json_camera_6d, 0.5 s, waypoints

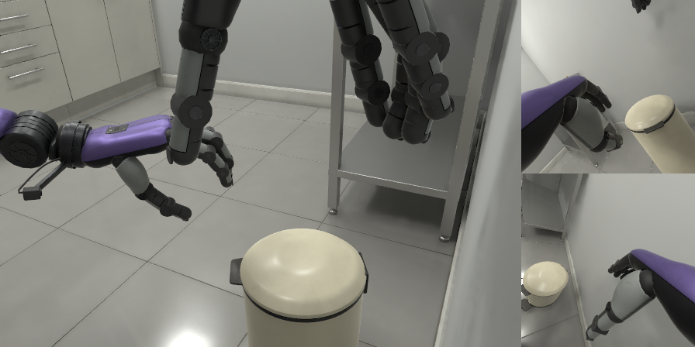R 28 -46 393, 4 87 48, 96 -18 23, 168, tips 26 -18 216, 37 182 218, 7 183 219, -22 184 213, -49 181 180. L -119 40 858, 65 63 43, -75 63 22, 90, tips 27 -24 218, 37 -140 219, 7 -140 219, -22 -140 213, -48 -144 191. Camera 932, -5 -87 -48
{"right": {"position": [0.028, -0.046, 0.393], "rotation": [-0.286, -0.454, 0.844, 0.957, -0.176, 0.230], "gripper": 0.168, "thumb": [0.026, -0.018, 0.216], "index": [0.037, 0.182, 0.218], "middle": [0.007, 0.183, 0.219], "ring": [-0.022, 0.184, 0.213], "little": [-0.049, 0.181, 0.180]}, "left": {"position": [-0.119, 0.040, 0.858], "rotation": [0.134, 0.464, -0.876, -0.748, 0.627, 0.218], "gripper": 0.090, "thumb": [0.027, -0.024, 0.218], "index": [0.037, -0.140, 0.219], "middle": [0.007, -0.140, 0.219], "ring": [-0.022, -0.140, 0.213], "little": [-0.048, -0.144, 0.191]}}

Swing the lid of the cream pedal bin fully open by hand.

{"right": {"position": [0.028, -0.046, 0.394], "rotation": [-0.287, -0.454, 0.844, 0.957, -0.178, 0.229], "gripper": 0.168, "thumb": [0.026, -0.018, 0.216], "index": [0.037, 0.182, 0.218], "middle": [0.007, 0.183, 0.219], "ring": [-0.022, 0.184, 0.213], "little": [-0.049, 0.181, 0.180]}, "left": {"position": [-0.106, 0.154, 0.838], "rotation": [0.074, 0.478, -0.875, -0.575, 0.738, 0.354], "gripper": 0.088, "thumb": [0.027, -0.025, 0.218], "index": [0.037, -0.139, 0.220], "middle": [0.007, -0.139, 0.220], "ring": [-0.022, -0.141, 0.213], "little": [-0.048, -0.144, 0.191]}}
